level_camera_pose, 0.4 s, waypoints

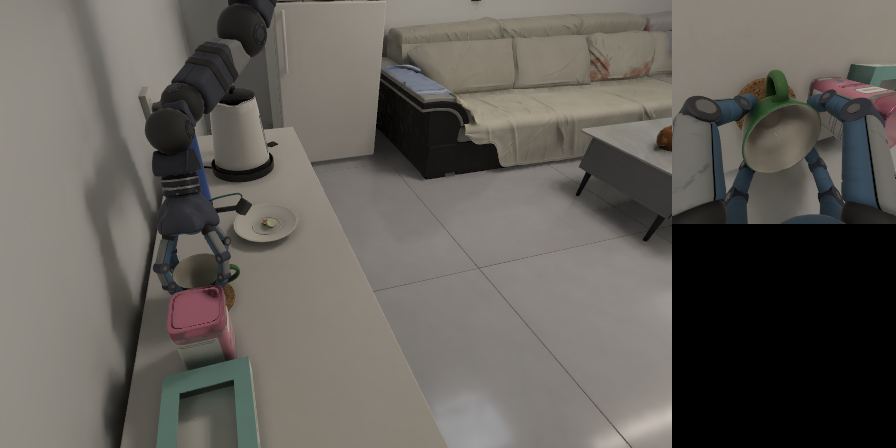R -235 460 431, 10 91 -41, -47 -31 -82, 79, tips 0 -50 146, 47 -1 146, 0 44 146, -48 -1 146. Base. Camera 522, 1 61 79, 100 -1 0
R441615358510591459453469418079t500500500i500500500m500500500r500500500 B500500500

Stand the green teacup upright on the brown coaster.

R441618358510591459453469418064t499517496i481499496m500486497r524494494
